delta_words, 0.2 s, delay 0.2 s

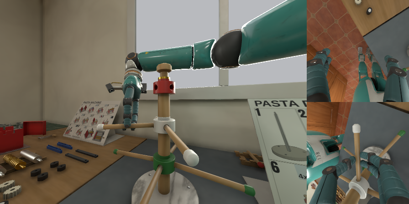R -66 56 269, 1 87 -50, -8 50 86, 8, tips 0 -13 145, 12 12 146, -12 12 146. L -311 66 87, 1 100 0, 86 0 51, 126, tips 0 75 145, 12 -74 147, -12 -74 147. Base. Head -31 0. Camera 256, 0 0 100, 100 0 0

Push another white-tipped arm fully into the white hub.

R right 3 tipaway 0 close 8t500506498i500496498m500495498 L right 0 B500500500
